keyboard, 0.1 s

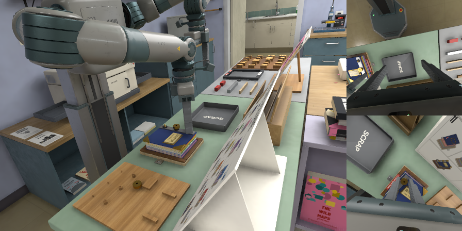R 12 358 661, 0 100 -1, 2 -1 -100, 31. L 84 240 921, 0 100 1, 55 -1 84, 121. Camera 431, -5 42 90, 99 11 0

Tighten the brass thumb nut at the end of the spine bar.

R> d1 q3
